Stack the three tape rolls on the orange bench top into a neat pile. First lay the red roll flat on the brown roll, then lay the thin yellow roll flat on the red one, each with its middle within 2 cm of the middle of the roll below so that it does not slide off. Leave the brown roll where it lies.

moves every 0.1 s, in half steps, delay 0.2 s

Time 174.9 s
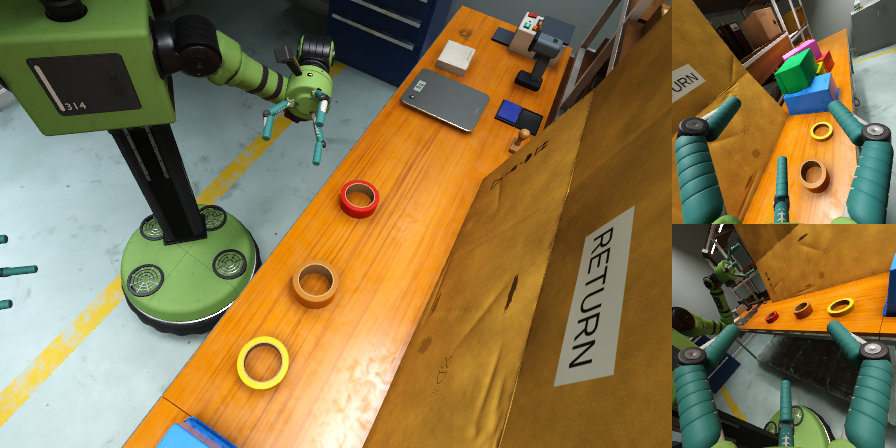C557 R387653318597507522523498403102e314683364 L497617366492508401400500508102e495673458

hold
Le498508488
Le495518466
Le493528447
Le492530433
Le491530427
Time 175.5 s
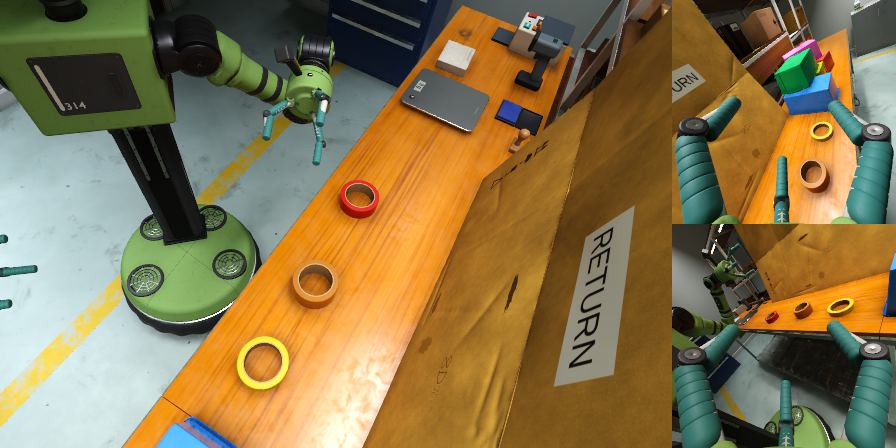C557 R387653318597507522523498403102e314683364 L497617366492507401400500508102e494675454

Le490526425
Le492518440
hold
hold
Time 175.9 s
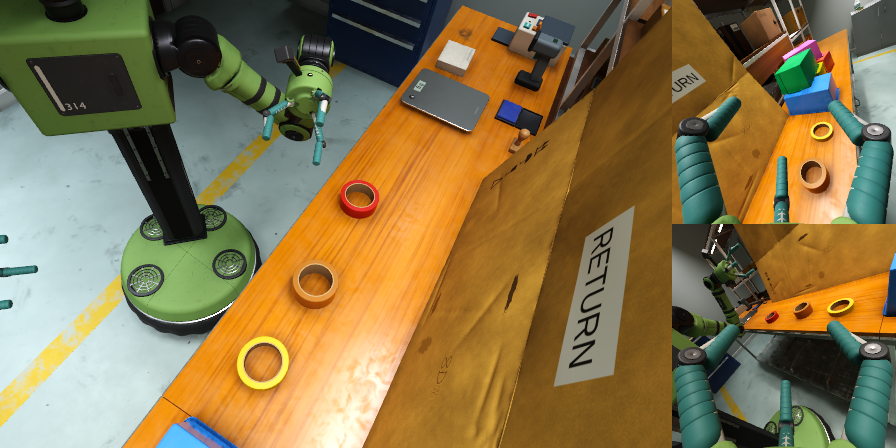C557 R387653318597507522523498403102e314683364 L497617366492507401400500508102e493680443

hold
hold
L506512506506500499495
L511526512514498497490
L521544520526498492500
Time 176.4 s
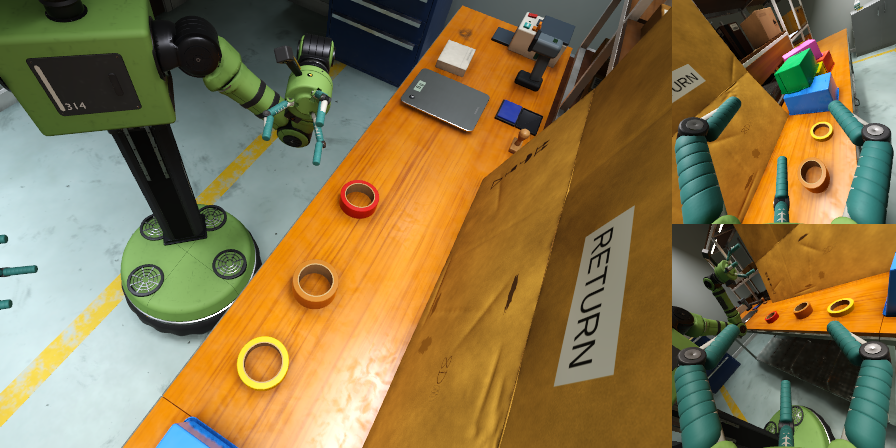C557 R387653318597507522523498403102e314683364 L497617366492508401400500508102e493680441

L526558526534496490493
L532570532540496489500
L535576538543494487494
L536580539546494488500
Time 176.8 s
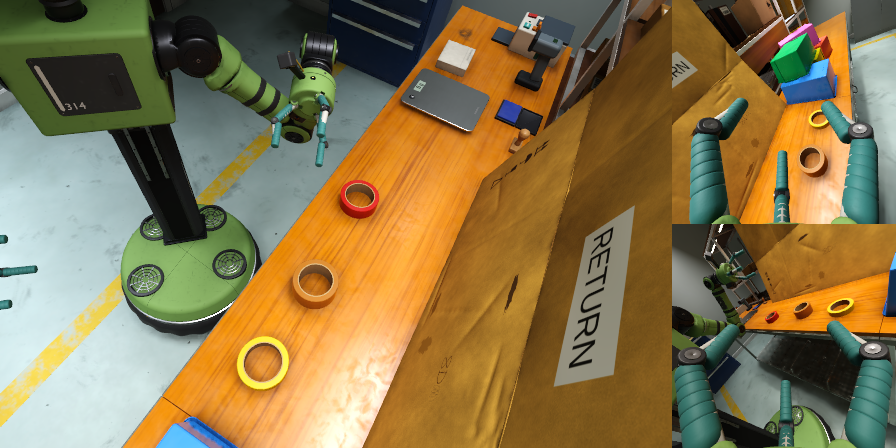C557 R387653318597507523523498403102e314683364 L500623368494518402400503507087e493679445

L537580541546494488494
L537580541546496488500
L539582540548496487494e507474549
L539582540548494487500e508462567
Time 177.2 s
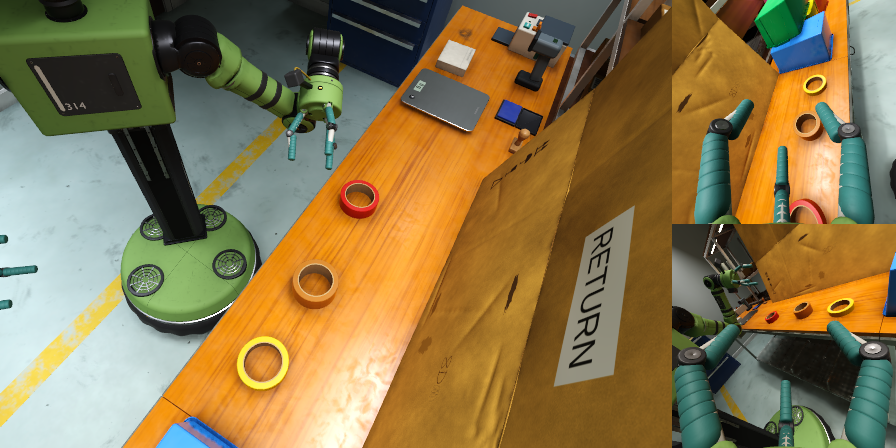C557 R387653318597507523523498403102e314683364 L506637375499544410401509505075e495675453

L537580541548494487494e508458567
L538578543548494487500e508458562
L538578543548494487494e507454558
L538580543546494488500e505458550
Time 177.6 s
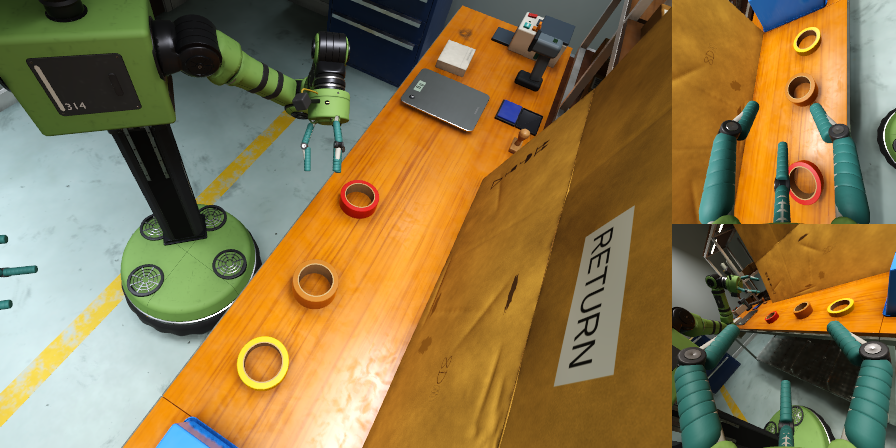C557 R387653318597507523523498403102e314683364 L512649381505563423401514505064e496671461

L538580543546494488494
L538580543545494486500
L537578541547496485500
L536580539548496487500
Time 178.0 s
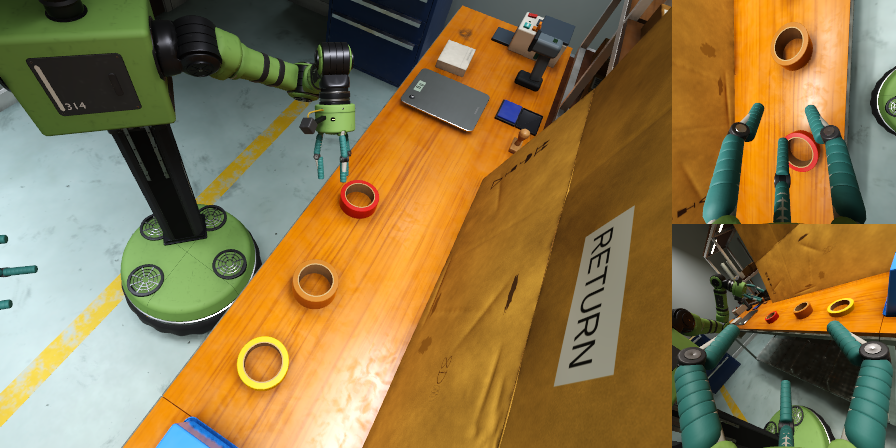C557 R387653318597507523523498403102e314683364 L519663389513582444402520507052e497663470

L534580536546496488500
L530578529542494488500
L527574519535496489500
L521568509524496493500
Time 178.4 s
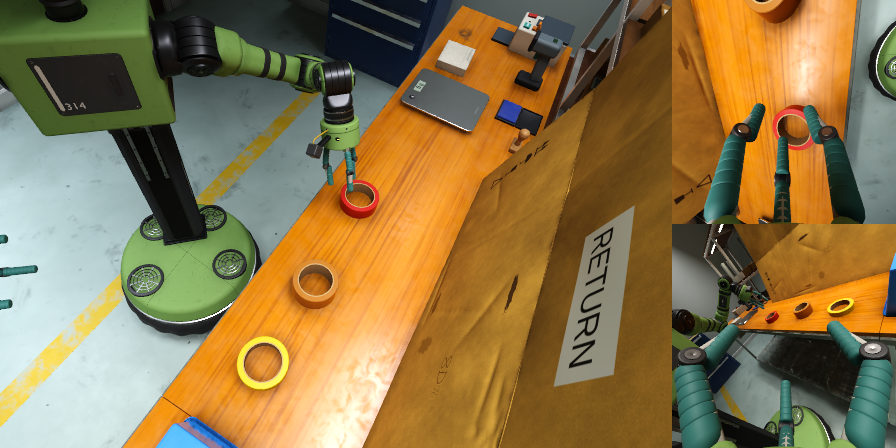C557 R387653318597507522523498403102e314683364 L524674394520591464404525510052e498660471

L515560503
L509542500
L504522500502500499500
hold
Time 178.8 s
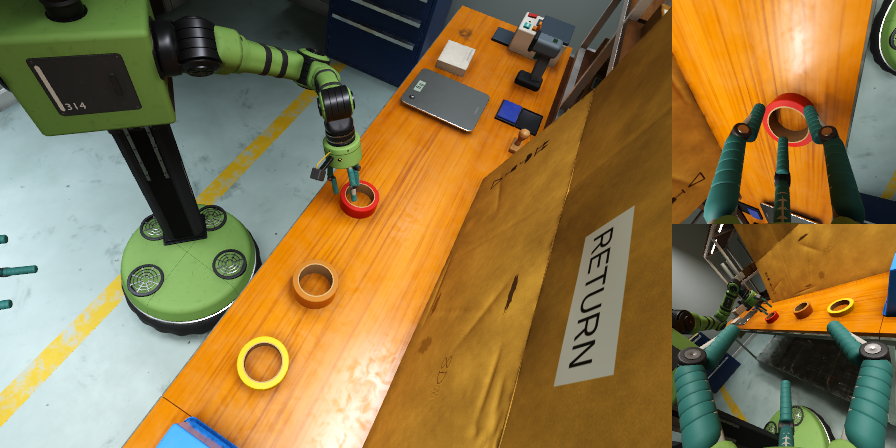C557 R387653318597507522523498403102e314683364 L528686396524595480405527512052e499657471

hold
hold
L501516497
L503534494
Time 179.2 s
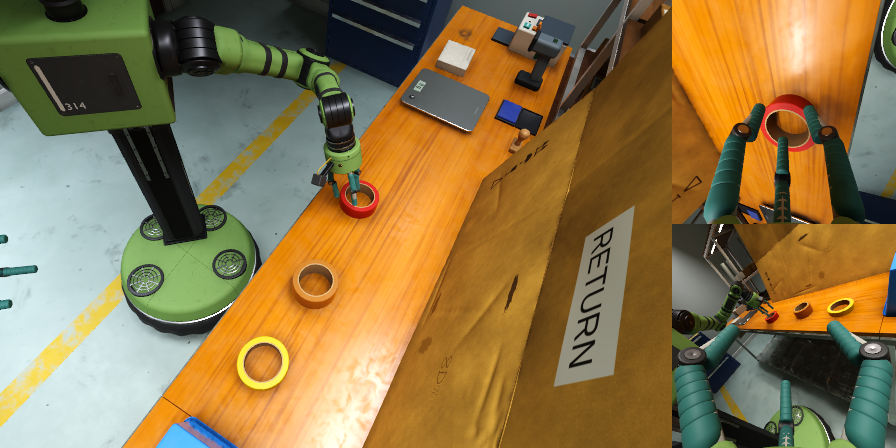C557 R387653318597507522523498403102e314683364 L528688396525595480405527512052e499657472

L505550493
L507556492
L507554492
L506548494
